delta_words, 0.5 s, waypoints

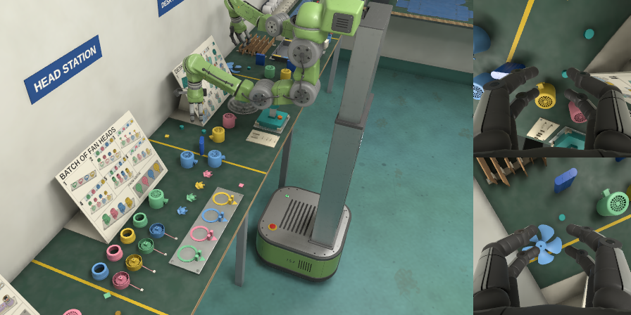R 55 1035 2239, 21 96 19, 69 0 -73, 40, tips 18 -28 147, 18 28 146, -18 27 147, -18 -28 146. L -150 1073 1570, 0 100 0, -12 0 99, 39, tips 18 28 146, 18 -27 147, -18 -28 146, -18 28 147. Base. Camera 1197, 2 64 77, 100 -3 0

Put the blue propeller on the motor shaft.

R left 16 down 2 away 10 tipaway 3 ccw 34 tipright 1 open 1i500500500m500501500r500500500 L right 0 open 1t500500501i500501500m500500500r500500499 B500500500
